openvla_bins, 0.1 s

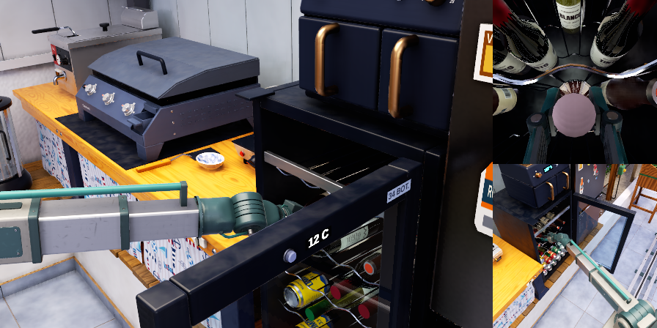R 162 152 1243, 70 23 67, -59 -33 73, 31. Base. Camera 981, -5 -91 -41

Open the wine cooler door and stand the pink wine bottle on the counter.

121 129 124 138 125 134 0 128 128 128
